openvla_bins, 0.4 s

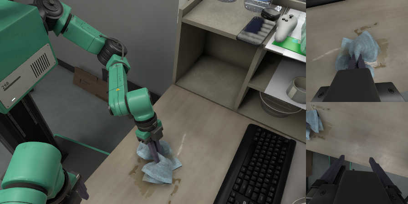R -178 251 518, 0 66 75, -37 69 -62, 80. L 18 188 786, 24 84 49, -67 51 -54, 6. Camera 739, 0 -66 -75

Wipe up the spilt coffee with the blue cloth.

128 128 128 128 128 128 255 105 164 97 128 128 128 18
